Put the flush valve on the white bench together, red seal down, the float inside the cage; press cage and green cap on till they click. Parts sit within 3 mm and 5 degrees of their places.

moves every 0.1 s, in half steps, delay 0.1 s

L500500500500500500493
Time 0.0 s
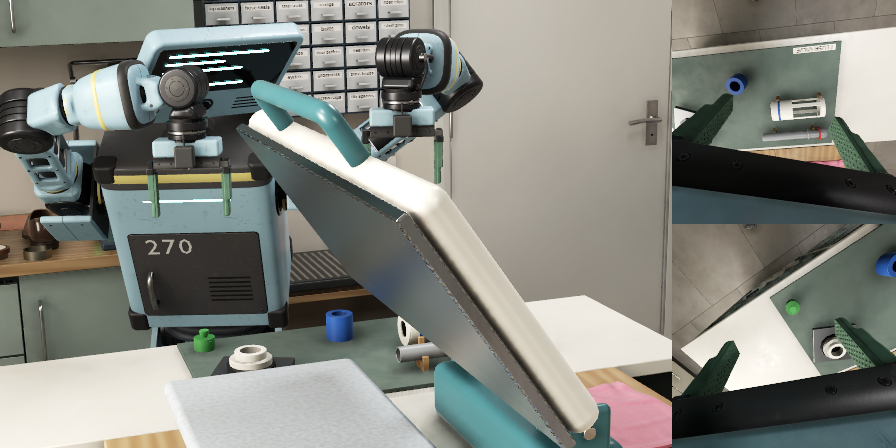C512 R435594706500600500600500497110e362554727 L527585724500600500600500498110e555548794

L500506493499492502500
L501516481497480500484
L503524472496472502500
L503528468495468504475
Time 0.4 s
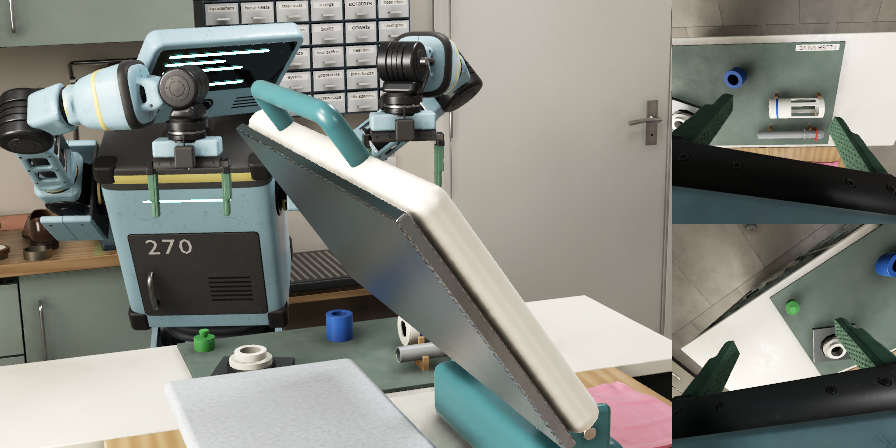C512 R435594706500600500600500497110e362554727 L528587721500600498600500508110e554548793

L504528466493464503500
L504530466494464501479
L503530468494464501500
L504530466493464503491
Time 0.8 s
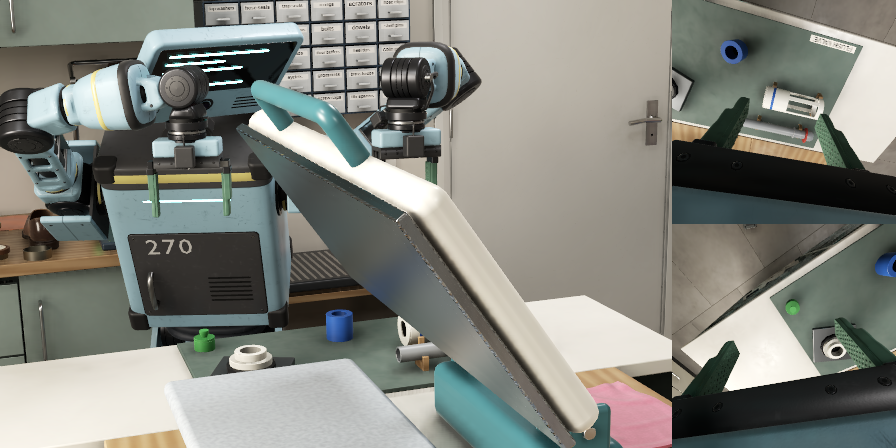C512 R435594706500600500600500497110e362554727 L529594714499600494594503535076e553547790

L504530466493464503500
L504530466493464503491
L504528466493464503500
L504530466495464504494
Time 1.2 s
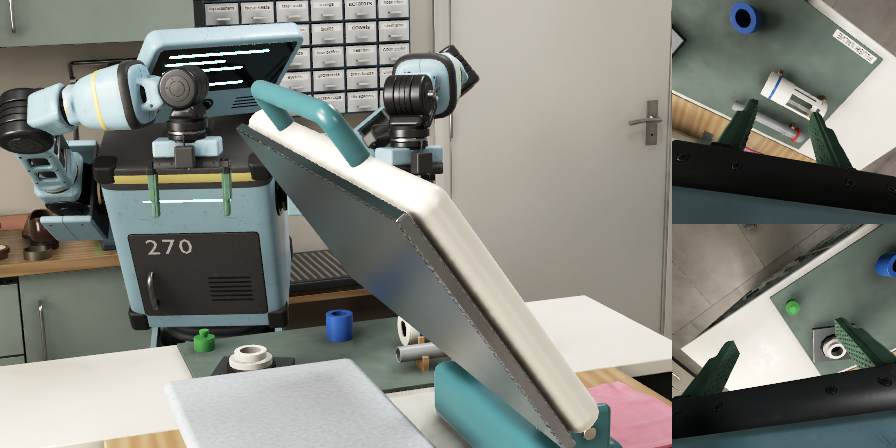C512 R435594706500600500600500497110e362554727 L529600707500599490583506556058e552545786

L504530466493464503500
L504530466493464503497
L504530466495464504500
L504530466494464501500
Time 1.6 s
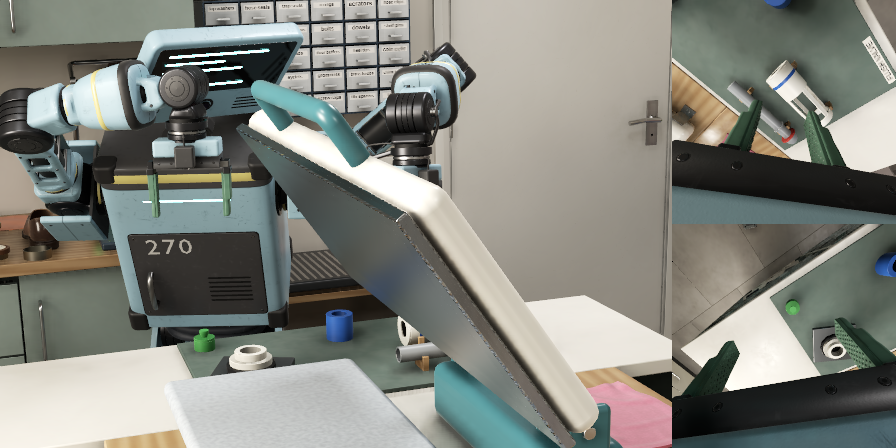C512 R435594706500600500600500497110e362554727 L531607698501599485561511579049e550544781

L504528466494464501500
L504528466493464503500e495504472
L504530466493464503500e499510470
L506530467493464503500e497508470
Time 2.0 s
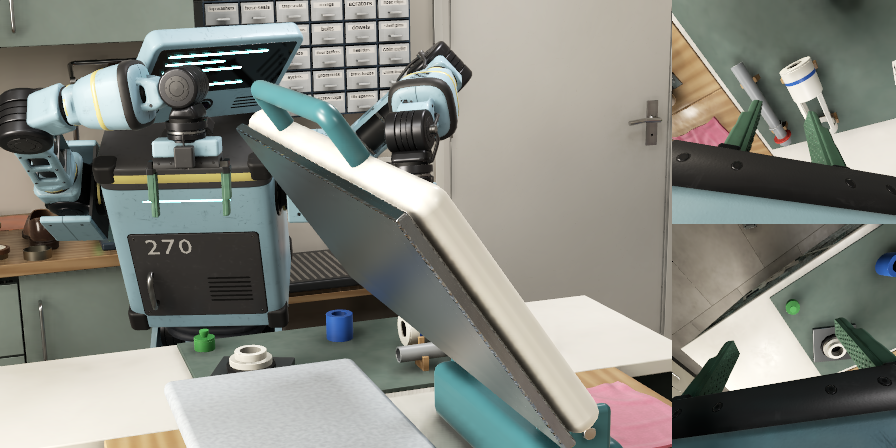C512 R435594706500600500600500497110e362554727 L532614691505598482536515592049e547543775

L504528466493464503500e499514470
L504528466493466503500e496512468
L506530467495466504500e496512468
L504528466493464503500e497516466
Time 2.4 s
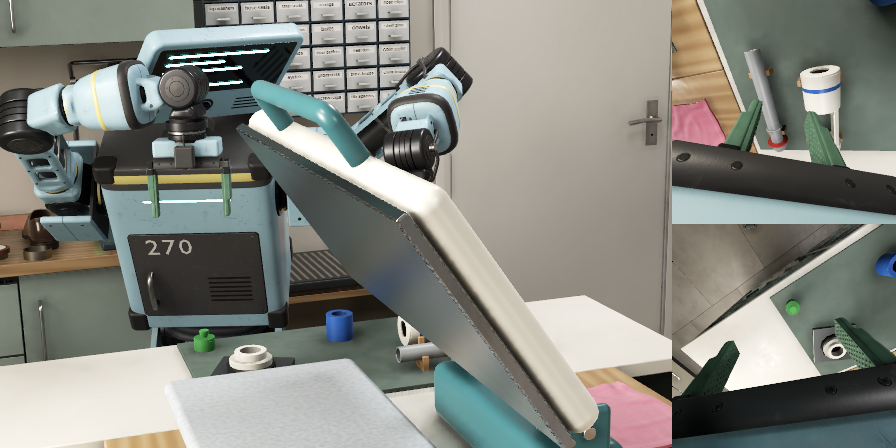C512 R435594706500600500600500497110e362554727 L533620683508597479510520597049e546545768

L506530467494464501500e494514467
L506530467494464501500e496516465
L504528471496468502500e496518468
L504524474495472504500
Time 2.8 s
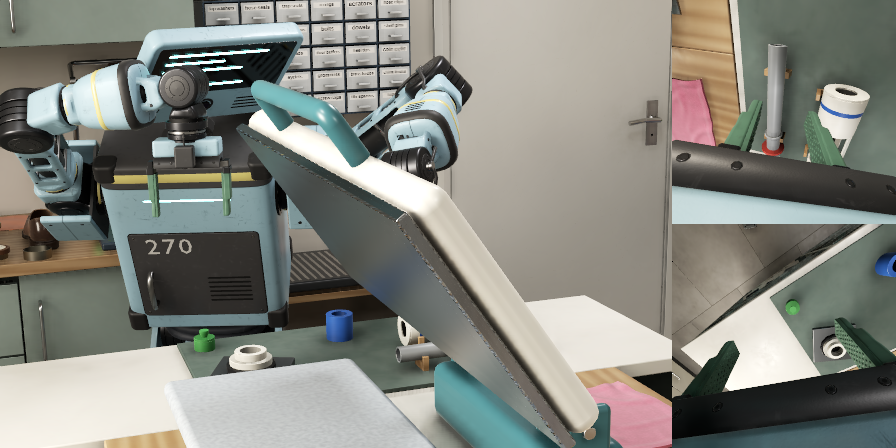C512 R435594706500600500600500497110e362554727 L534627676513597478482524595049e545548760

L503516482496480502500
hold
hold
hold
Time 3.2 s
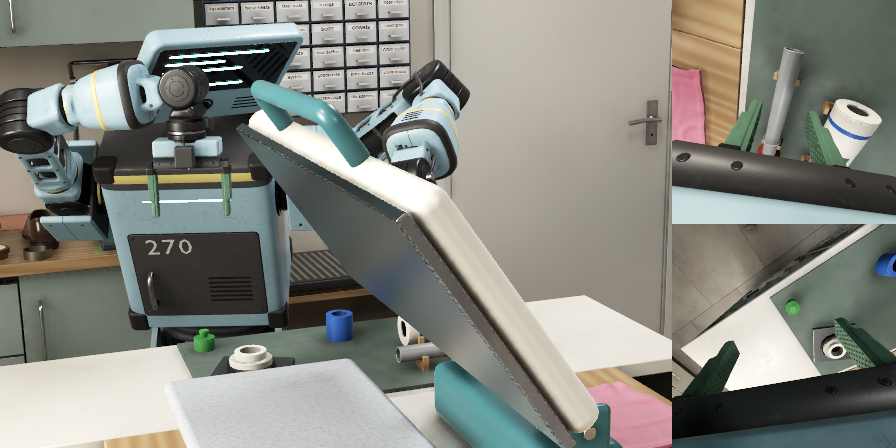C512 R435594706500600500600500497110e362554727 L535630673514596478471526592049e544550755

hold
L506522495
L513544489
L513554485
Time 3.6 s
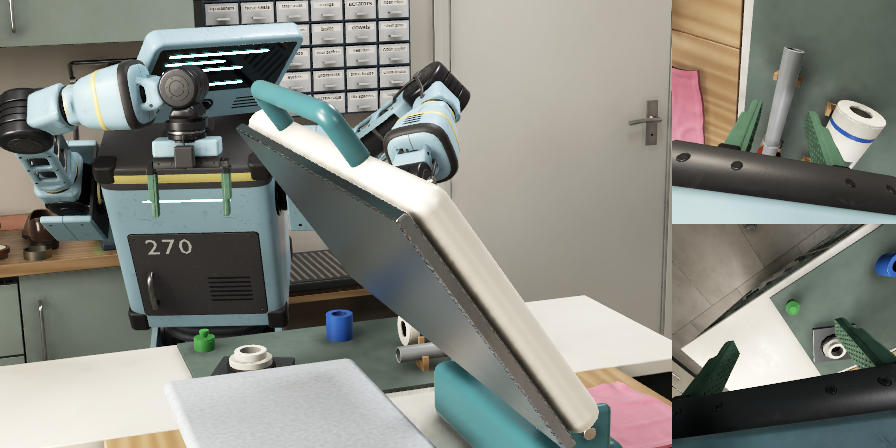C512 R435594706500600500600500497110e362554727 L535632673514596478471526592049e544551755

L512552487
L508546489
L506536492
L502520497
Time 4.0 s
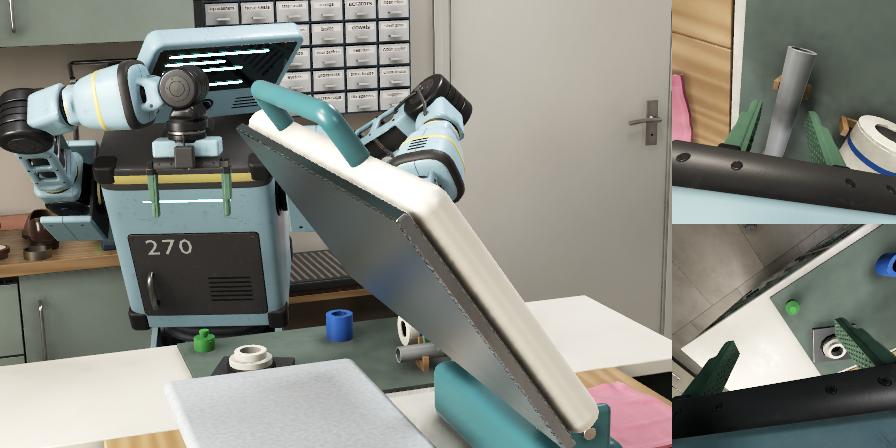C512 R435594706500600500600500497110e362554727 L538644670514596478471525592049e544556750

hold
L500500500
L500500500500498500460
L500500500500498500460
L500500500500500500460
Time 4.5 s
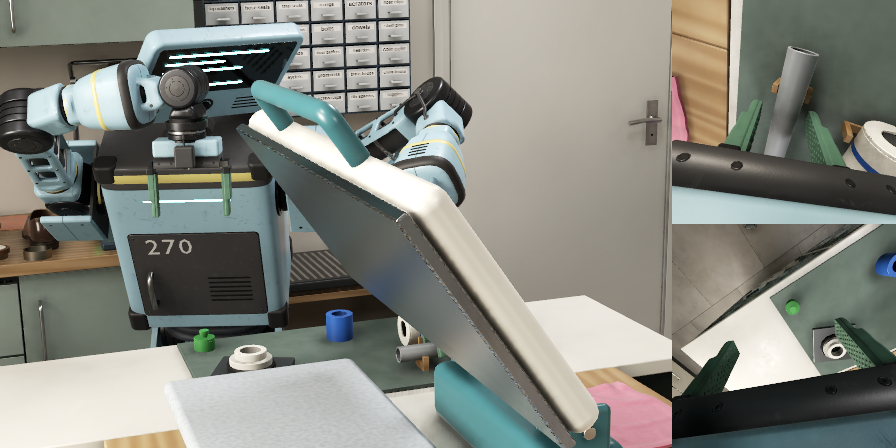C512 R435594706500600500600500497110e362554727 L538646669514596478471526592044e544557748

L500500500500502500471
hold
hold
hold
hold
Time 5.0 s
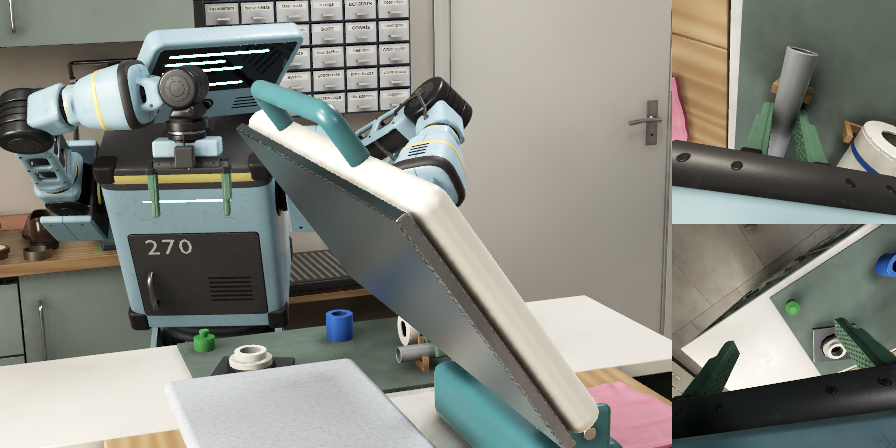C512 R435594706500600500600500497110e362554727 L538646669514596478471526592024e544557748

L500474500
L497446498499500502500
L480432498496498509500
L464432496492496519500
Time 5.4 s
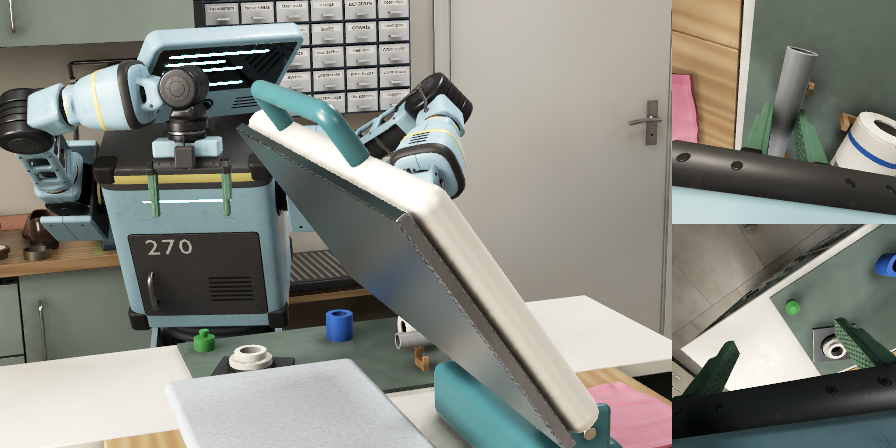C512 R435594706500600500600500497110e362554727 L538638669513596477471526592024e544555750

L449446496487496525500
L442460495485494531500
L439466493484494533500
L437466495484494533500
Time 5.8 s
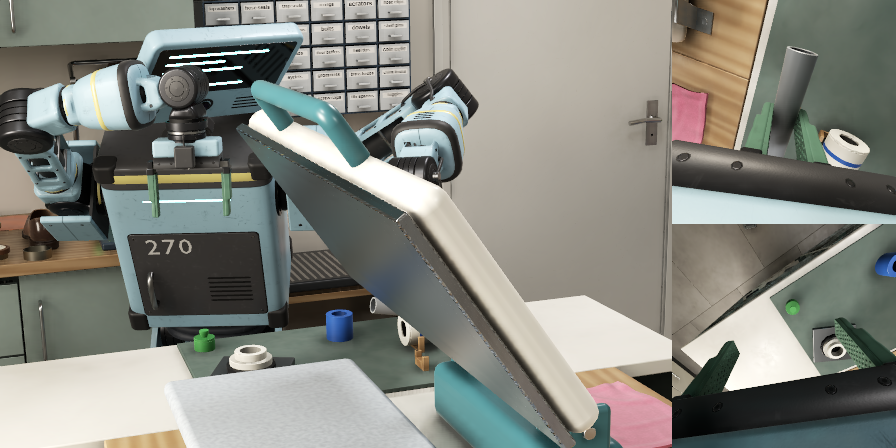C512 R435594706500600500600500497110e362554727 L526627668494594467461528588024e548554757

L437464495486494534500
L437466495486496534500
L437466495484496533500
L440464494483494534500
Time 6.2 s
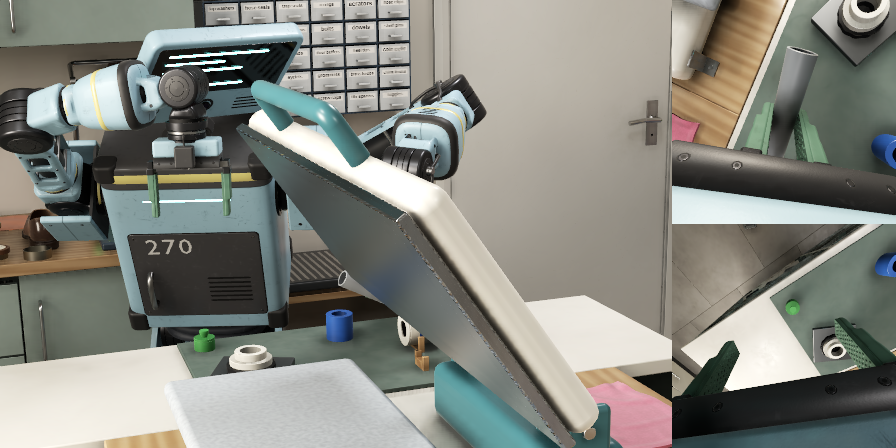C512 R435594706500600500600500497110e362554727 L512620667473585456451527583024e552557761

L440464494483494534500
L439464496486494534500
L439464496486494534500
L440464494484496533500
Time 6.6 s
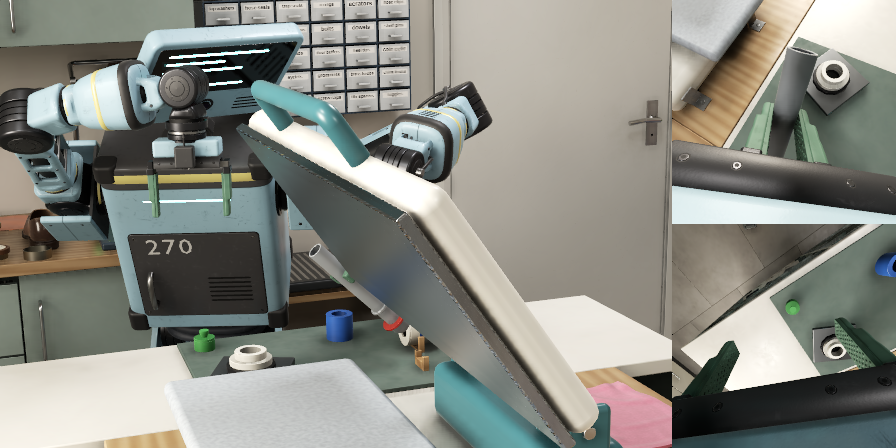C512 R435594706500600500600500497110e362554727 L500613665457572445442524578024e556560764

L442464495484496533500
L442464495484494533500
L441464497484494533500
L441464497484496533500
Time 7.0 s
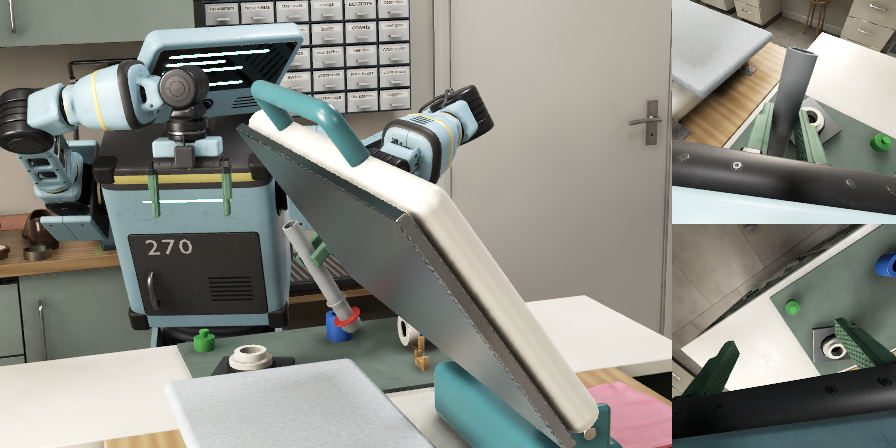C512 R435594706500600500600500497110e362554727 L485604664443549434432517572024e556562764

L444464496486496534500
L444464496486494534500
L444464496484494533500e479484475
L445468495485494531500
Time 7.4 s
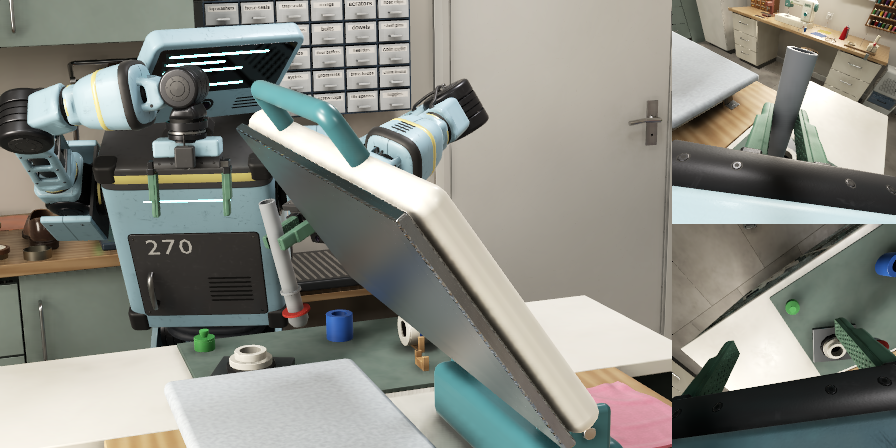C512 R435594706500600500600500497110e362554727 L472595663436525428427507568024e553559761

L452494488487496525500
L460518484492496519500
L470532483495498511500e485528455
L483534486e496534468
